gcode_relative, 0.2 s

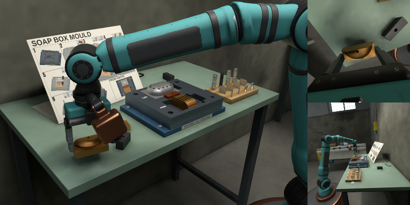R 527 538 882, 1 0 -100, -30 -95 0, 92. Camera -72 929 1332, 62 -66 -42, -72 -69 3

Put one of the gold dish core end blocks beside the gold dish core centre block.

G91 G1 X-1.6 Y-48.7 Z19.4 A-0.1 B0.1 C-11.0 S81.7
